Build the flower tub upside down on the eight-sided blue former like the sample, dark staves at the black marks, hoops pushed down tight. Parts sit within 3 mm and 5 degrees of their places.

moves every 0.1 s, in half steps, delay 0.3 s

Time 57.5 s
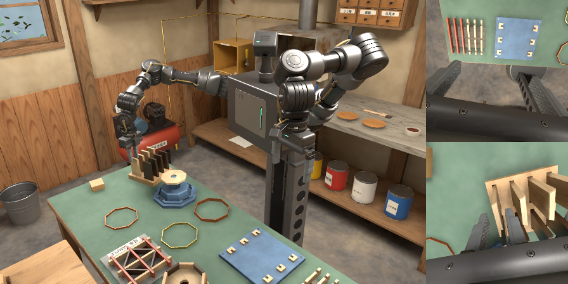C527 R399704606501600501552499586012e423611657 L551628450500600500447500585110e604558485

R500500500
R500496500
R500480500
R500454500
R500416500
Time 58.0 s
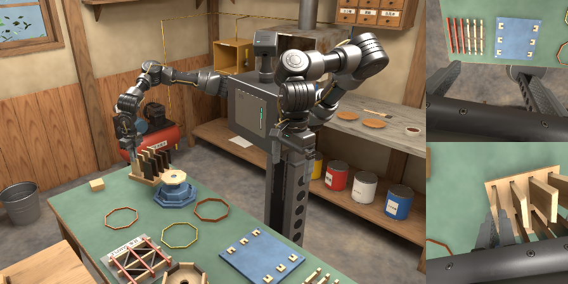C527 R399704606500600501552499586007e423611657 L552628450500600500447500585110e604558485

R500386500e521430508
R500366500e532404501
R507364497500494500500e537400493
R526390474500460500500
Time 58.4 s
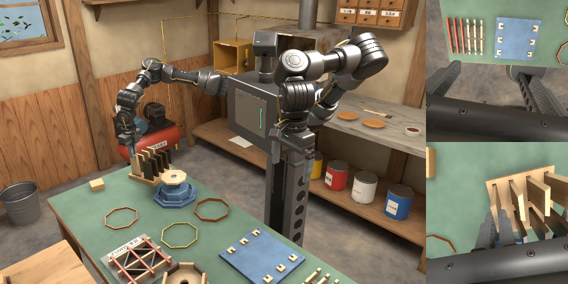C527 R399694606500600500552500586007e425604658 L551628450500600500447500585110e604558485

R549430451501422503500
R565472432502392504500
R571494427504384505500
R574508426504380505500e517474442
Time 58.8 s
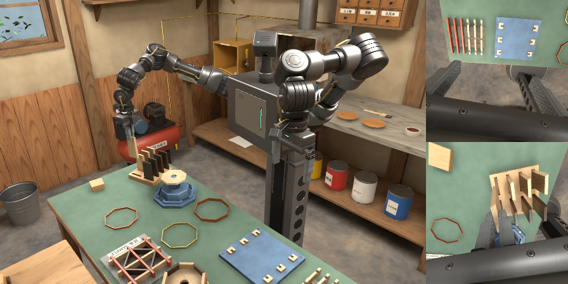C527 R402671603500600500538500592007e431588656 L552628450500600500447500585110e604558485

R574508426504380505500e516478439
R574508426505378503500e516484437
R574508426505380503500e517488431
R570508428508386503500e523486429
